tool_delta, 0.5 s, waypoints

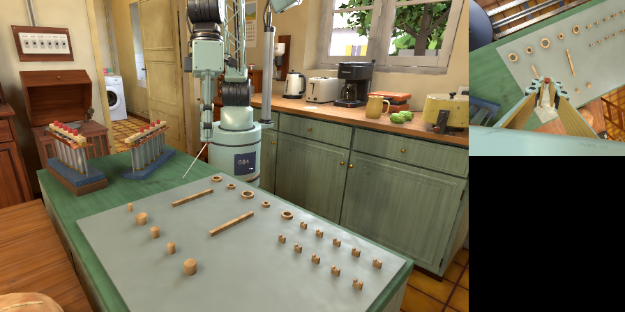R -78 212 770, -1 98 -20, 18 -20 -96, 12. Base. Camera 426, 0 34 94, 100 0 0

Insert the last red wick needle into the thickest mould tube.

R361377426506537526494 B500500500
